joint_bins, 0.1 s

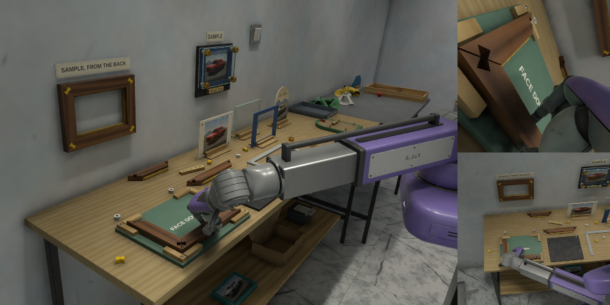R joints -42 84 168 -48 -85 53, 620 318 34, -10 -48 -87, 96 -27 3, 12, tips 15 24 122, 15 70 123, 7 34 78, -8 30 71, -18 30 63. Torso joints 587. Base. Camera 309 1113 578, 30 -88 -37, -94 -35 6

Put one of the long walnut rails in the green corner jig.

128 128 128 128 128 128 41 128 127 128 128 129 128 128 128 128 128 128 128 128 128 127 128 128 128 128
